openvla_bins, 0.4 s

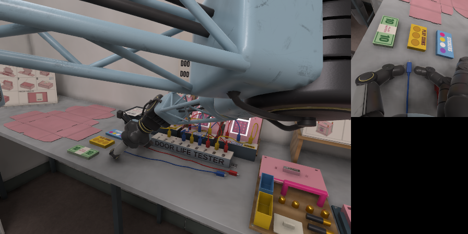R -221 126 776, -65 52 55, 37 -42 83, 20, tips 0 -23 158, 30 122 159, 0 21 160, -30 124 157. Base. Camera 402, 5 -94 -34

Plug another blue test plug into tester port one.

128 128 128 130 128 129 19 128 131 127 128 127 129 128 125 128 128 128 128 128 128 128
